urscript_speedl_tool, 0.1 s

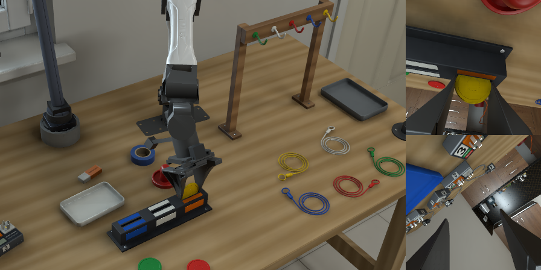R -445 925 925, 55 39 -74, 81 -44 38, 75. L 39 995 1076, 30 85 -42, 81 0 59, 49. Camera 1052, 4 61 79, 100 -7 0

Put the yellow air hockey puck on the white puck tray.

speedl(in_tool([0.000, 0.000, 0.000, 0.00, 0.00, 0.00]), a=5) # right
rq_move(0) # right
speedl(in_tool([-0.012, 0.005, -0.019, -0.03, 0.04, -0.01]), a=5) # left
rq_move(99) # left
